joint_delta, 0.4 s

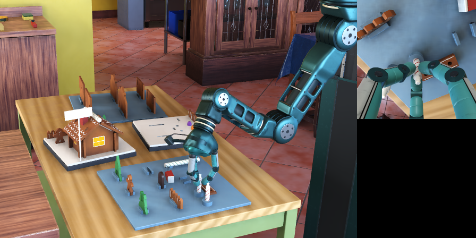R joints 18 27 98 18 -89 157, 551 -118 60, 0 0 -100, -98 -18 0, 8, tips 0 -11 153, 11 6 153, -12 7 153. Torso joints 602. Base. Camera 1558 825 783, -65 -67 -36, -72 69 2

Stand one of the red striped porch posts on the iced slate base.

R502510515501476506492t500512494i485491490m515492491 B500500500
